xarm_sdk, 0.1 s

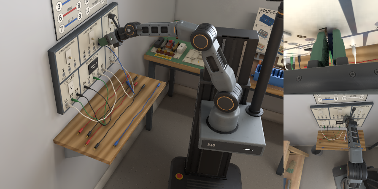R -106 -631 339, -14 -84 -52, -93 29 -21, 11. Base. Camera 1388 -236 1213, -78 -10 -62, -15 99 3
arm.set_servo_cartesian([-105.5, -631.3, 338.9, -157.8, -55.7, -125.7])
arm.set_gripper_position(100)
base.move(0.0, 0.0, 0.0)

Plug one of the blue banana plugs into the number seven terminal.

arm.set_servo_cartesian([-104.5, -629.5, 338.8, -158.3, -55.2, -125.3])
arm.set_gripper_position(235)
base.move(0.1, 0.0, 0.0)
